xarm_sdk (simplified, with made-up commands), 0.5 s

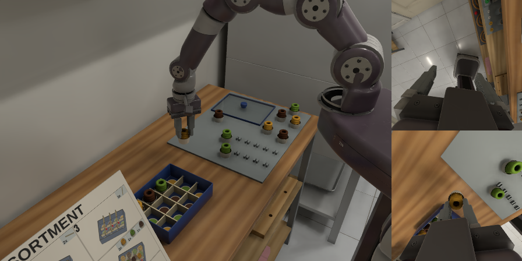R 358 -508 121, 0 -1 -100, -100 5 0, 30. L 426 231 267, 0 0 -100, 0 -100 0, 94. Base. Camera 682 311 727, -34 -76 -56, -91 40 0
right.set_servo_cartesian([357.8, -507.7, 121.4, 180.0, -0.4, -93.0])
right.set_gripper_position(268)
left.set_servo_cartesian([425.9, 230.7, 267.0, -179.9, 0.1, 0.0])
left.set_gripper_position(850)
base.move(0.0, 0.0, 0.0)

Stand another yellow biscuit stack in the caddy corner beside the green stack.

right.set_servo_cartesian([429.9, -426.6, 110.1, 180.5, -0.3, -101.1])
right.set_gripper_position(217)
left.set_servo_cartesian([425.9, 231.0, 267.0, -179.9, 0.2, 0.0])
base.move(0.1, 0.1, 0.0)
